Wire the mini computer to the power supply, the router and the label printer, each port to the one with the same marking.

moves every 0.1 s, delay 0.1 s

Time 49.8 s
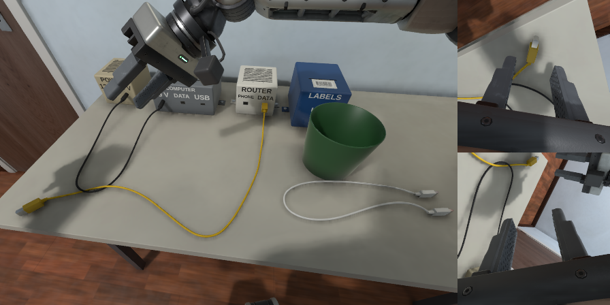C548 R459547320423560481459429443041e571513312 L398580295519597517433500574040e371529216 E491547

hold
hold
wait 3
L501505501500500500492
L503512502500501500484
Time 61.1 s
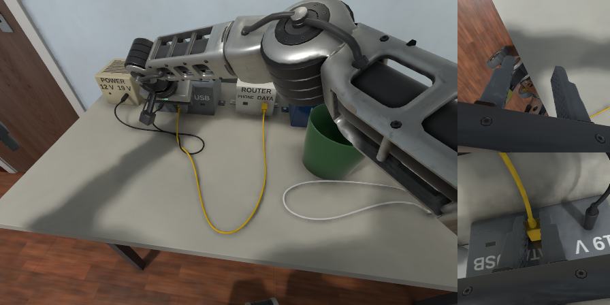C548 R466589373507585552401500512015e521525308 L412559301500600500567500574042e374513241 E491547

R501500502
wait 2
R501500500
R500500498
hold
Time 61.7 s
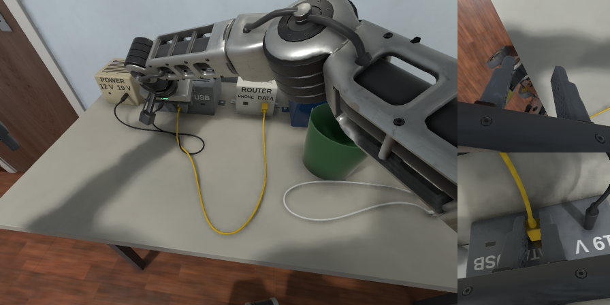C548 R466589373507585552401500512015e522524308 L412559301500600500567500574042e375513240 E491547

hold
R500500500500500500513 L500492499
R501500501 L500483500
L501480500
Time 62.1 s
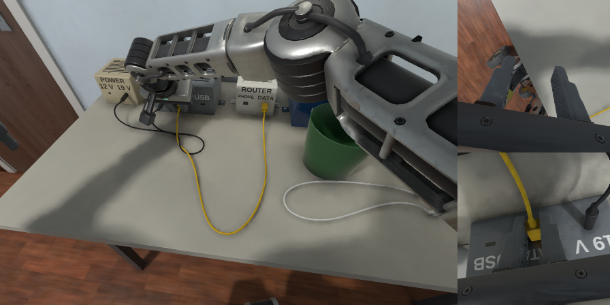C548 R466589373507585553401500512026e522524308 L412558301500600500567500574042e375513240 E491547

R500498499 L500481500
R499494496 L500489500
R500489493 L500496500
R504480487 Le501496499
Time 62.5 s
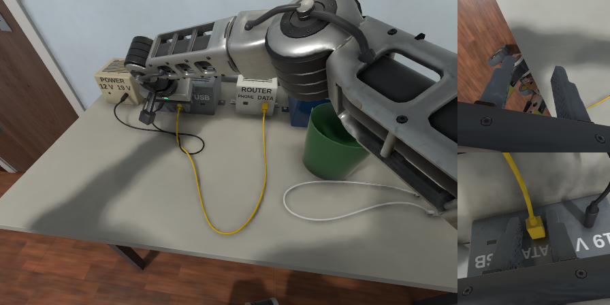C548 R466588372507585553401500512028e522523308 L412551301500600500567500574042e375511241 E491547

R509471481500500500504
R518465477
R524462474500500500503
R528460473
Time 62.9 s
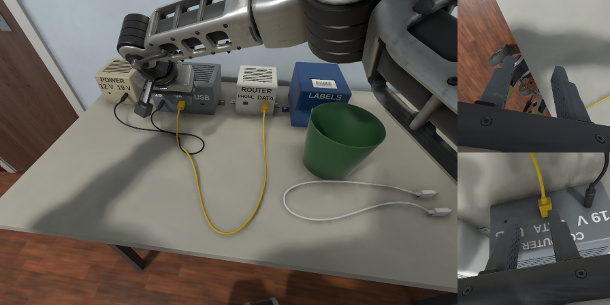C548 R470577365507585553401500512032e531511309 L412550301500600500567500574042e376510241 E491547

R530461473499500500503
R530462473
R530463474499500500503
R527466477
